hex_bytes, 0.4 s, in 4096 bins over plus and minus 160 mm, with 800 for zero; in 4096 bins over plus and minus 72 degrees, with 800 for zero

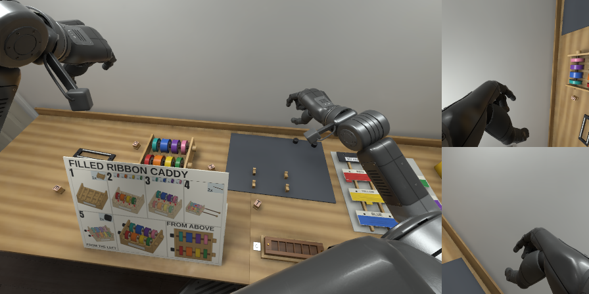R 220 406 481, -20 82 54, -28 -57 77, 22, tips 15 21 124, 15 72 125, 6 43 74, -10 40 66, -21 39 59. L -280 227 396, -56 72 42, -60 0 -80, 42, tips 15 -8 124, 15 -86 125, 6 -44 75, -10 -40 66, -21 -39 60. Base. Head -20 50. Camera 669, 0 77 64, 100 0 0

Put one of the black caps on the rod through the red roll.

8038017FF800800800C708008008008008008008008008008008008008008008008008018008008008008F28008008008008008008008008008008008008008008007C87C1684800800
